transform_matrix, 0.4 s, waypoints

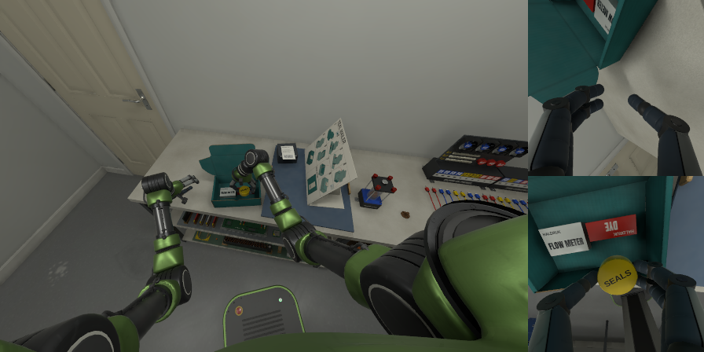R 601 -18 109, -2 0 -100, -21 -98 0, 45, tips 0 -31 145, 12 32 147, -12 31 147. L 673 227 130, 61 -49 -63, -19 68 -71, 33, tips 0 26 146, 12 -25 147, -12 -25 146. Base. Head -12 52. Camera 109 -14 843, 60 -13 -79, -21 -98 0
right matrix: 0.978 -0.207 -0.017 0.601 -0.207 -0.978 0.001 -0.018 -0.017 0.003 -1.000 0.109; gripper: 0.045; thumb: 0.000 -0.031 0.145; index: 0.012 0.032 0.147; middle: -0.012 0.031 0.147
left matrix: -0.773 -0.190 0.605 0.673 -0.549 0.678 -0.488 0.227 -0.318 -0.710 -0.629 0.130; gripper: 0.033; thumb: 0.000 0.026 0.146; index: 0.012 -0.025 0.147; middle: -0.012 -0.025 0.146
base: 0.000 0.000 0.000
head: -0.209 0.906

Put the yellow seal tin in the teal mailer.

right matrix: 0.990 -0.138 -0.001 0.612 -0.138 -0.990 -0.004 -0.003 -0.001 0.004 -1.000 0.100; gripper: 0.031; thumb: 0.000 -0.022 0.143; index: 0.012 0.024 0.145; middle: -0.012 0.024 0.146
left matrix: -0.773 -0.190 0.605 0.672 -0.549 0.678 -0.489 0.227 -0.318 -0.710 -0.629 0.130; gripper: 0.034; thumb: 0.000 0.025 0.146; middle: -0.012 -0.024 0.146
head: -0.206 0.907
